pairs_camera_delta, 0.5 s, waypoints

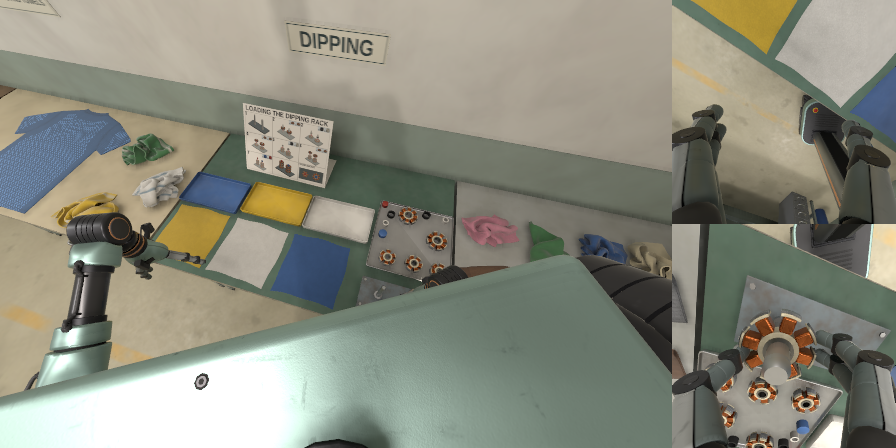R 270 255 742, 0 48 88, -99 10 -5, 71, tips 0 -47 145, 12 41 146, -12 41 146. L -478 127 662, 0 49 87, 97 -20 11, 126, tips 0 75 145, 12 -74 147, -12 -74 147. Base. Camera 873, 0 -48 -88

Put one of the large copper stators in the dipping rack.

R: position x=+0 y=+8 z=+10 rotation rx=+0.2 ry=+0.0 rz=-0.1 grip=-14 thumb thumb_x=+0 thumb_y=+18 thumb_z=-2 index index_x=+0 index_y=-17 index_z=-2 middle middle_x=+0 middle_y=-17 middle_z=-2 | L: position x=+0 y=+1 z=-1 rotation rx=+0.1 ry=+0.0 rz=+0.0 | base forward=+0 left=+0 turn_left=+0.0
